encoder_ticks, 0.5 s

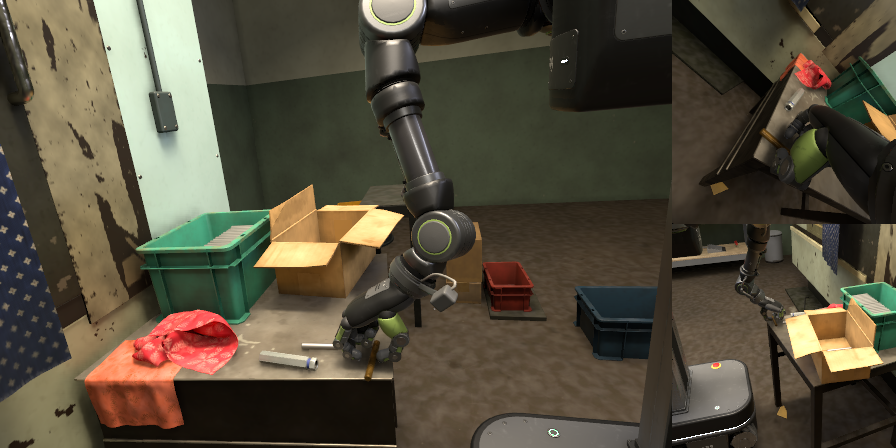R joints 93 -11 25 106 33 59 -24, 358 31 505, 0 0 -100, 100 -2 0, 11, tips 19 32 98, 21 69 98, 6 50 71, -12 46 64, -26 44 58. Torso joints 606. Camera 248 524 861, 26 -92 -28, -96 -24 -10
3104,1926,2338,3249,2423,2714,1769,11,19,32,98,21,69,98,6,50,71,-12,46,64,-26,44,58,606

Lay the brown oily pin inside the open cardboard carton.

3082,1946,2346,3236,2409,2723,1750,11,19,32,98,21,69,98,6,50,71,-12,46,64,-26,44,58,605
